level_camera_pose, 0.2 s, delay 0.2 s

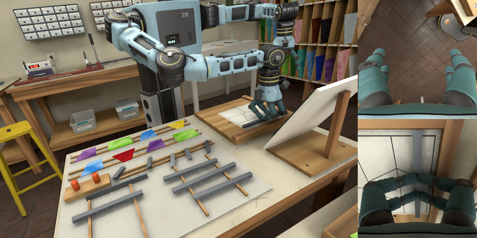R 268 344 624, 0 100 0, 42 0 -91, 0, tips 19 -8 109, 19 8 109, -19 8 108, -19 -8 108. L 430 232 886, 0 100 0, -93 0 36, 112, tips 19 66 131, 19 -66 131, -19 -66 131, -19 66 131. Base. Camera 1211, -6 43 90, 99 13 0
R567586406500600500542500409000t500500500i500500500m500500500r500500500 L608558472500600500407500536112t500500500i500500500m500500500r500500500 B500500500

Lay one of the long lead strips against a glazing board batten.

Rt500503498i500496497m500496497r500504497
